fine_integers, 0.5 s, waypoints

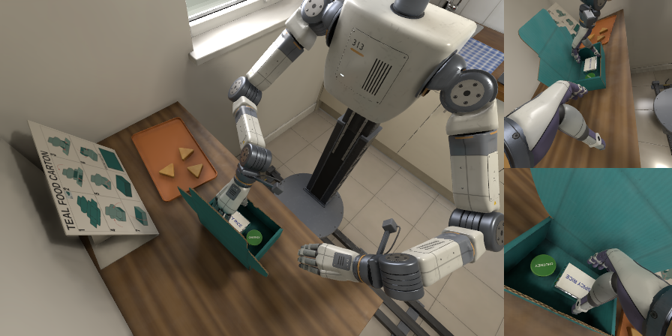R 582 -32 952, 1 0 -100, 100 9 1, 91, tips 14 -7 125, 21 100 126, 4 100 125, -13 101 122, -28 100 105. L 495 248 1018, -15 -9 -98, -49 87 0, 96, tips 15 12 123, 21 -105 124, 4 -106 125, -12 -107 122, -27 -103 103. Base. Camera 779 218 1724, -39 -37 -84, -74 68 4
58249,-3210,95200,21132,23156,123,9140,1445,-660,12464,2111,9971,12593,363,9989,12547,-1265,10084,12154,-2795,9985,10476,49474,24816,101834,7503,-28733,696,9600,1482,1202,12303,2106,-10550,12425,416,-10600,12540,-1224,-10704,12197,-2743,-10313,10287,0,0,0

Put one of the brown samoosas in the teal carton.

56293,-14666,100159,17347,26083,15,9178,1443,-671,12486,2103,9922,12563,368,9999,12543,-1260,10133,12147,-2786,10004,10484,49444,24771,101909,7503,-28740,688,9600,1475,1212,12329,2099,-10568,12457,425,-10549,12579,-1217,-10699,12201,-2774,-10485,10180,1,-2,0
